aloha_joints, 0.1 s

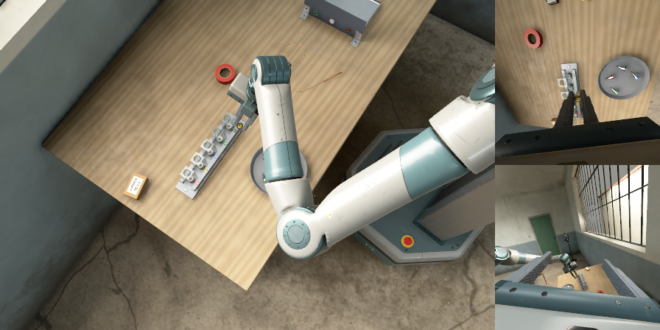R joints 49 30 -14 103 -67 74 -14, 600 -95 1379, 3 100 -7, 94 -5 -35, 128. L joints 22 55 -29 119 -138 101 -42, 518 443 951, 20 22 -96, -96 -17 -24, 17. Torso joints 858. Camera 159 733 2035, 24 -19 -95, -74 -67 -5
[0.382, 0.960, -0.509, 2.072, -2.402, 1.770, -0.728, 0.13, 0.863, 0.518, -0.240, 1.803, -1.164, 1.292, -0.243, 1.00, 0.858]

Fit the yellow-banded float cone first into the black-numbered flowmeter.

[0.568, 0.945, -0.714, 1.979, -2.390, 1.808, -0.876, 0.00, 0.864, 0.519, -0.239, 1.803, -1.163, 1.292, -0.242, 1.00, 0.857]
